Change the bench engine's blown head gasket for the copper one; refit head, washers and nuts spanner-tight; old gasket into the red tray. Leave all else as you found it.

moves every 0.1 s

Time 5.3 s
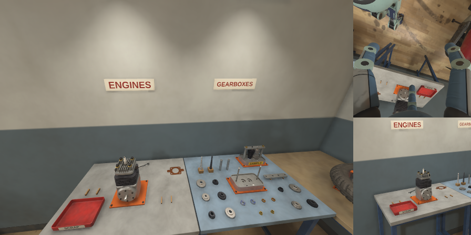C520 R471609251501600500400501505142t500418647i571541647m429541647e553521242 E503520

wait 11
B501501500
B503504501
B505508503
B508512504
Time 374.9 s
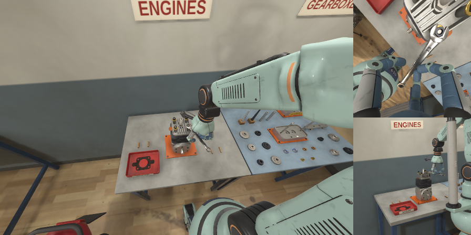C550 R526626322494600497585507553024t500477639i507517636m494517636e550512257 E492550

hold
R488500494500508501500
R484500493500514501500
R485500494500510501500
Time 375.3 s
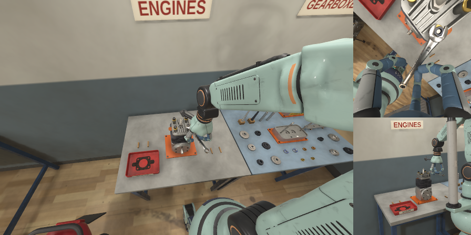C550 R524626321493600498590507542026t500477639i507519636m494519636e550511256 E492550

R489501495499504500500
hold
hold
R490500496500503501500
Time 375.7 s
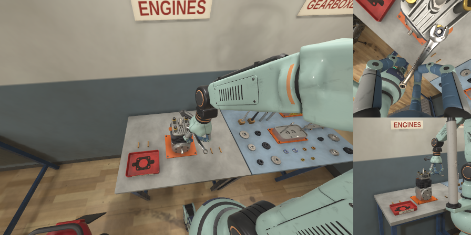C550 R523626321494600498592507540026t500477639i507519636m494519636e550511256 E492550

R488501496500506501500
R489501496
hold
hold
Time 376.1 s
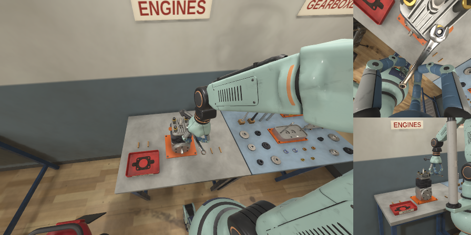C550 R522626320493600498593507535027t500477639i507519636m494519636e550511256 E492550

R490501497500504501500
R487501496500507501500
R488500497500505500500
hold
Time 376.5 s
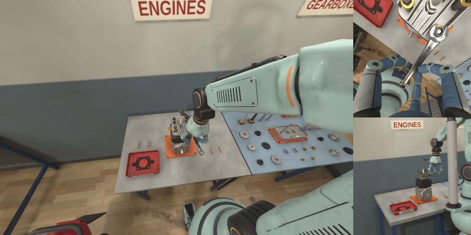C550 R521626320494600499596506528027t500477639i507519636m494519636e550511256 E492550

hold
R496501499500497501500
R500501500500495501500
R501500501500496500500
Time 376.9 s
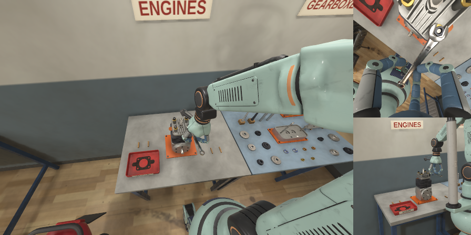C550 R523626320493600498594507532022t500477639i507515635m494515636e551511256 E492550

R501500501
R501500501502499496500
R501499501503499492500
R499499500502499494500
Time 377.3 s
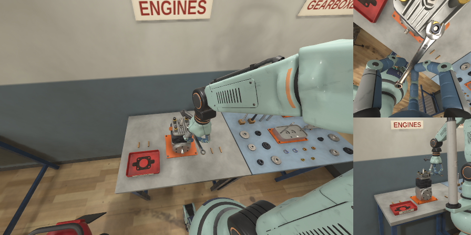C550 R525626321501600501594499533015t500477639i507510635m494510635e551511256 E492550

R498499500501499498500
hold
hold
Rt500514494i496493498m503493498
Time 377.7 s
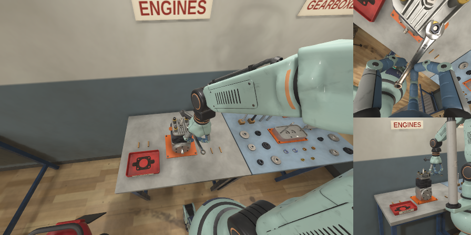C550 R525626321501600501594499534014t500478639i507509635m494509635e551511256 E492550

Rt500515493
Rt500513495
Rt500505496i497493496m503493496
Rt500506494i494491493m506491493
Rt500507494
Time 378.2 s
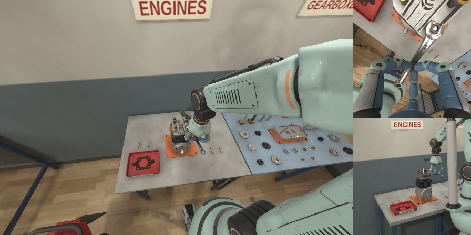C550 R525626321501600501594498534008t500486635i507509636m494509636e551511256 E492550

Rt500507495
R499500500500498500500
R502500501500496500500
R503499500500496500500
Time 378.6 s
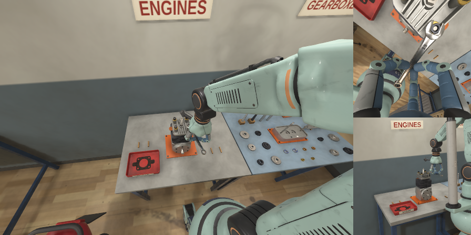C550 R526626322501600501593498537008t500486635i507509635m494508635e551511256 E492550

R503498498500497500500
R504498496
R504498495
R504497495
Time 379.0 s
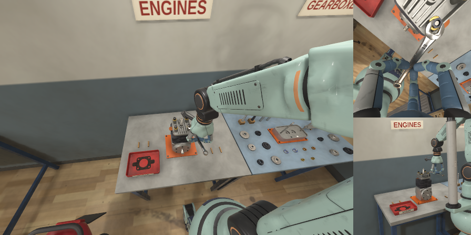C550 R527625320501600501592499538008t500485635i507508635m494508635e552511254 E492550

R504496495
R504494496
R503492496
R502490497
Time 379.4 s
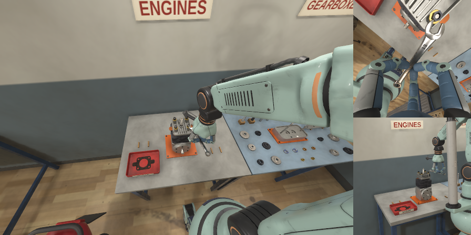C550 R529622318501600501592499538008t500485635i507508635m494508635e553511251 E492550

R502488498
R501484499
R500478500500498500500
R499473504500493500500
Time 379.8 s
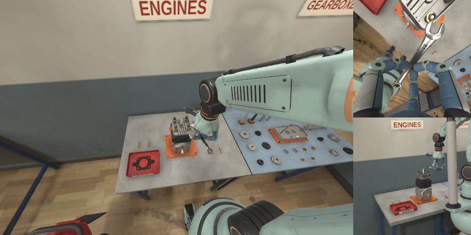C550 R529614318501600501591499541008t500485635i507508635m494508635e555510246 E492550

R498470507500485500500
R497472514500476499500
R495476520500469499500
R493484526500466499500
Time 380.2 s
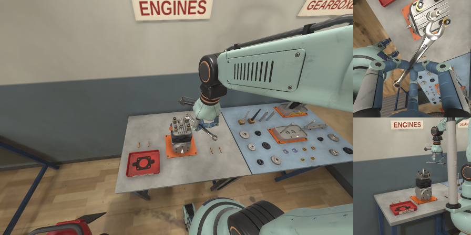C550 R527602325501600502570498572008t500485635i507508635m494508635e555510246 E492550

R492491530500465500500
R492497531499464500500
R492499531500465499500
R492500532500464499500
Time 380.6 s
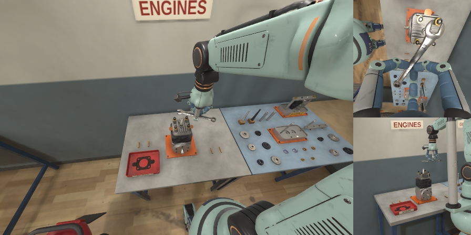C550 R524601338501600501524499597008t500485635i507508635m494508635e551512258 E492550

R492500531500465500500
R492500532500465500500
R493500532500464500500
R493500531500465500500
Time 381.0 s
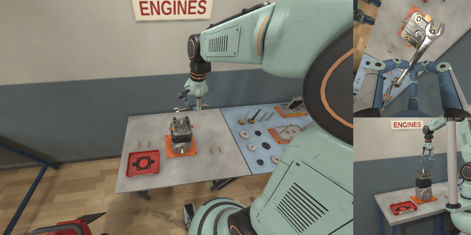C550 R520601352500600500470500596008t500485635i507508635m494508635e547515271 E492550

R492500531501465500500
R492500531501465499500
R492501531500465499500
R492504531500465500500
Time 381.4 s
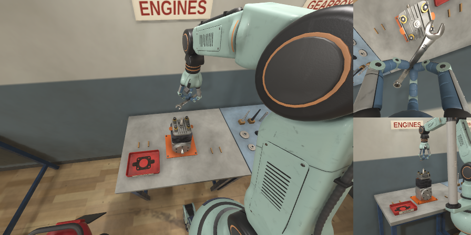C550 R517601366500600500426500568007t500485635i507508635m494508635e543520283 E492550

R492507530500465500500
R493514527500465499500
R494520522500466499500
R496526515500468500500
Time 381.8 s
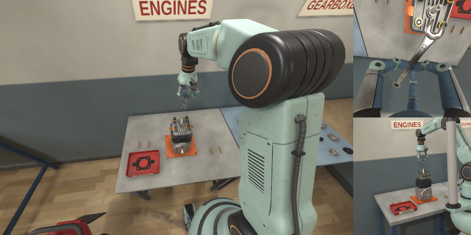C550 R514608376500600499402500522007t500485636i507508635m494507635e539527295 E492550

R498528508500472500500
R499527503500483500500
R500523501
R500518500500499497500
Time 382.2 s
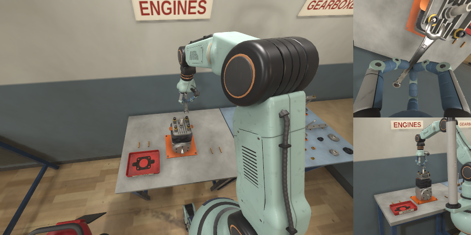C550 R514619378501600499400501501007t500485636i507508635m494507635e538531299 E492550

R499514500500500495500
R499507500500500496500
R500502500
hold
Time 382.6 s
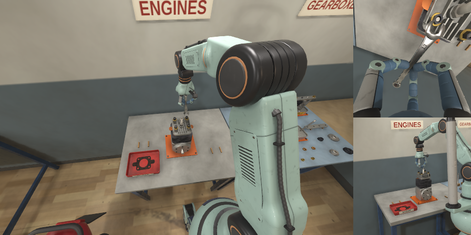C550 R513622378505600499400505501007t500485636i507508635m494507635e536532301 E492550

hold
R498503502499500496500
R497506503499500493500
R496508503
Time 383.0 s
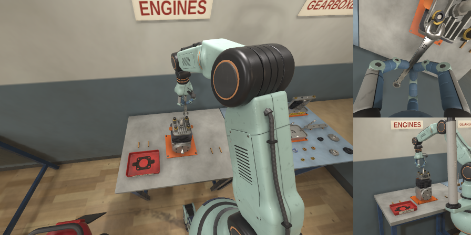C550 R513624379511599498401511501007t500485636i507508635m494507635e534534302 E492550

R498507501
R501504499
R502502497
hold
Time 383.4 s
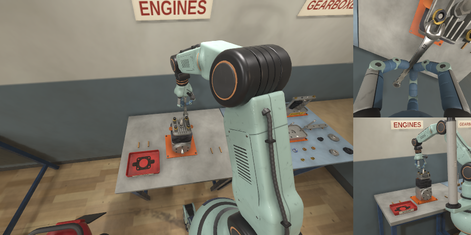C550 R513626378512599498401512501007t500485636i507508635m494507635e534535303 E492550

R500500499
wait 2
R500499499
R500499498500499500500
R500500497
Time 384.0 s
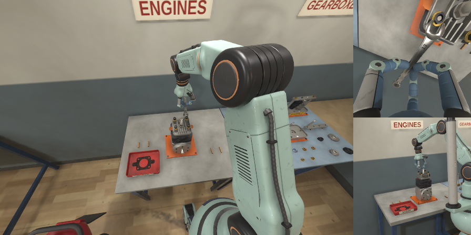C550 R513626378512599498401512500007t500485636i507508635m494507635e534534302 E492550

R501500497
R501500497
R501499497
R501499496
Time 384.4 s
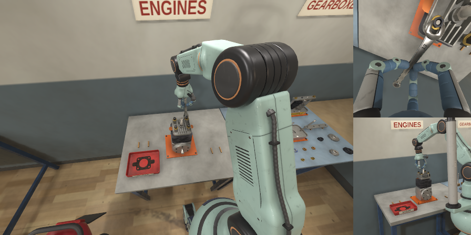C550 R513626376512599498401512500007t500485636i507508635m494507635e534533301 E492550

R501500495
R501500495
R501500496
hold
